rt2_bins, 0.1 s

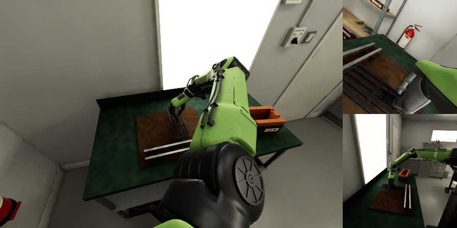R 341 -575 104, 7 10 -99, 65 75 12, 6, tips 16 37 124, 19 58 126, 3 57 125, -12 52 122. Base. Head -60 45. Camera 91 -72 667, 35 -62 -70, -87 -49 0

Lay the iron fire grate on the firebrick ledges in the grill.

0 128 128 136 128 128 128 255 128 128 128 128 128 128 128 128 128 128 128 128 128 128 128 128 128
